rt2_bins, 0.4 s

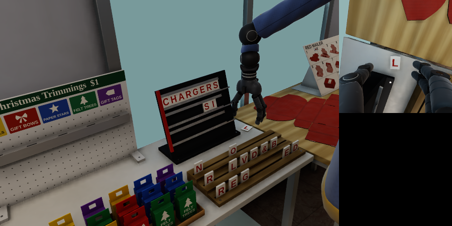R 678 -473 58, -1 0 -100, -100 -9 1, 104, tips 0 -71 182, 15 55 184, -15 55 184. Camera 78 490 627, 69 -58 -43, -67 -74 -9

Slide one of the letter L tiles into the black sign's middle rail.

0 128 128 128 128 128 128 120 128 138 127 128 122 126 128 122 126
